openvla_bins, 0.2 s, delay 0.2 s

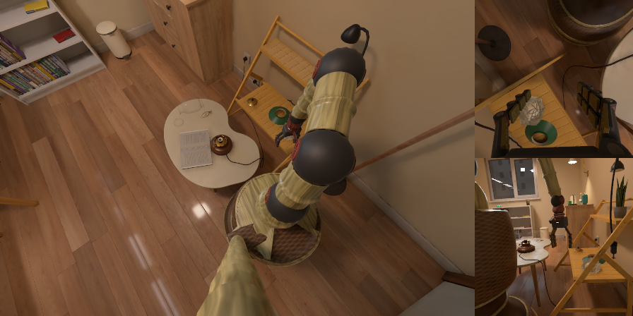R 312 -104 1082, 5 36 93, -99 17 -1, 102. Base. Camera 1178, 0 -37 -93

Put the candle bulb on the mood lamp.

86 111 134 133 140 149 97 128 128 128
